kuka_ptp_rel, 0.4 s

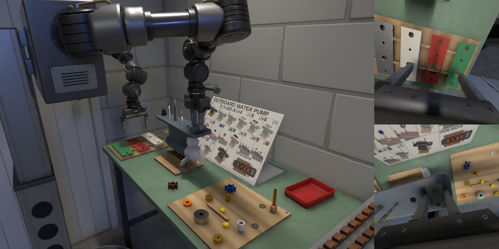R joints 95 27 -113 115 -69 -5 -5, 454 -191 221, 0 0 -100, 2 -100 0, 35. L joints 80 33 -124 120 -59 -26 84, 360 243 97, 0 1 -100, -100 -3 0, 110. Torso joints 856. Base. Camera -77 -959 560, 50 80 -34, 84 -54 -3

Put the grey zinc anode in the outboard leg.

R: PTP_REL {A1 -0.59, A2 -0.04, A3 -0.18, A4 -0.38, A5 0.25, A6 -0.52, A7 -0.35}
R: GRIP(25.7)
